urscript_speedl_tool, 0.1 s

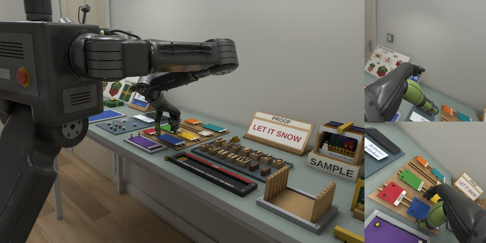R -50 366 1057, 1 100 0, 72 -1 70, 61, tips 15 8 125, 24 85 125, 7 85 125, -10 41 66, -21 39 60. L -261 54 1263, 85 51 8, -6 26 -96, 96, tips 15 12 123, 21 -106 124, 4 -106 125, -13 -107 122, -28 -104 102. Base. Camera 1229, 1 30 96, 100 -4 0

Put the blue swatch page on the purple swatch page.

speedl(in_tool([0.002, 0.001, 0.024, 0.00, 0.00, 0.00]), a=5) # right
rq_move(92) # right
set_thumb([0.000, 0.000, 0.000]) # right
set_index([0.000, 0.000, 0.000]) # right
set_middle([0.000, 0.000, 0.000]) # right
set_ring([0.000, 0.000, 0.000]) # right
set_little([0.000, 0.000, 0.000]) # right
speedl(in_tool([0.000, 0.000, 0.000, 0.00, 0.00, 0.00]), a=5) # left
rq_move(0) # left
set_thumb([0.000, 0.000, 0.000]) # left
set_index([0.000, 0.000, 0.000]) # left
set_middle([0.000, 0.000, 0.000]) # left
set_ring([0.000, 0.000, 0.000]) # left
set_little([0.000, 0.000, 0.000]) # left
set_base([0.000, 0.000, 0.00])
